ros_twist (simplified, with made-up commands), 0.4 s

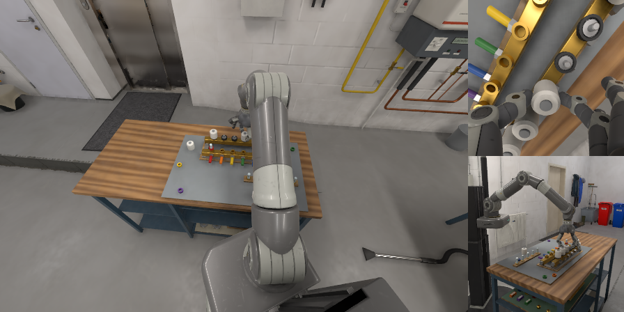R 693 -223 122, 2 -1 -100, 100 3 2, 36, tips 0 -31 175, 30 95 176, 0 28 177, -30 94 177. Base. Head -22 51. Camera 12 127 861, 58 -24 -77, -38 -92 0

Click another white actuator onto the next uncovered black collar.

twist: {linear: {x: 0.000, y: 0.000, z: -0.011}, angular: {x: 0.00, y: 0.00, z: 0.00}}
gripper: {position: 0.038}
thumb: {thumb_x: 0.000, thumb_y: -0.060, thumb_z: 0.019}
index: {index_x: 0.000, index_y: 0.000, index_z: 0.000}
middle: {middle_x: 0.000, middle_y: 0.088, middle_z: 0.033}
ring: {ring_x: 0.000, ring_y: 0.000, ring_z: 0.000}
cmd_vel: {linear: {x: 0.000, y: 0.000}, angular: {z: 0.000}}
head: {pan: 0.00, tilt: 0.00}
